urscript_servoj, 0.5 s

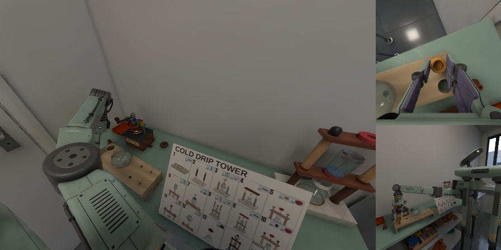R joints -86 103 97 46 -82 -104 68, 436 650 908, -39 16 -91, 39 92 0, 30. Torso joints 602. Base. Camera 235 39 1348, 73 36 -57, 44 -90 0
servoj([-1.5071, 1.7992, 1.6993, 0.7963, -1.4227, -1.8225, 1.1784])
rq_move(191)
set_torso([0.602])
set_base([0.000, 0.000, 0.0000])

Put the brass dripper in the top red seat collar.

servoj([-1.5164, 1.8643, 1.6462, 0.8413, -1.5175, -1.8959, 1.0734])
rq_move(218)
set_base([0.000, 0.000, 0.0001])
